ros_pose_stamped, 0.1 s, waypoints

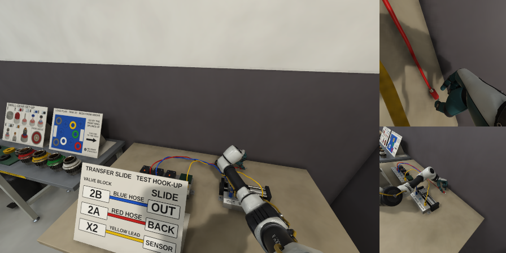R 453 -664 33, -33 -48 -81, 81 -58 1, 16, tips 15 24 125, 15 68 125, 6 43 74, -10 40 66, -22 39 60. Base. Head -31 28. Camera 78 -53 655, 74 -46 -49, -52 -85 1
pose: {position: {x: 0.4534, y: -0.6642, z: 0.0330}, orientation: {x: 0.847, y: 0.435, z: -0.271, w: 0.142}}
gripper: {position: 0.0164}
thumb: {thumb_x: 0.0146, thumb_y: 0.0244, thumb_z: 0.1246}
index: {index_x: 0.0151, index_y: 0.0683, index_z: 0.1254}
middle: {middle_x: 0.0063, middle_y: 0.0433, middle_z: 0.0742}
ring: {ring_x: -0.0099, ring_y: 0.0402, ring_z: 0.0661}
little: {little_x: -0.0217, little_y: 0.0388, little_z: 0.0599}
base: {forward: 0.0000, left: 0.0000, turn_left: 0.000}
head: {pan: -0.550, tilt: 0.491}

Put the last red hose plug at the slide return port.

pose: {position: {x: 0.4516, y: -0.6646, z: 0.0335}, orientation: {x: 0.847, y: 0.435, z: -0.271, w: 0.142}}
gripper: {position: 0.0160}
thumb: {thumb_x: 0.0147, thumb_y: 0.0243, thumb_z: 0.1246}
index: {index_x: 0.0150, index_y: 0.0685, index_z: 0.1254}
middle: {middle_x: 0.0063, middle_y: 0.0432, middle_z: 0.0742}
little: {little_x: -0.0215, little_y: 0.0388, little_z: 0.0599}
base: {forward: 0.0000, left: 0.0001, turn_left: 0.000}
head: {pan: -0.555, tilt: 0.491}
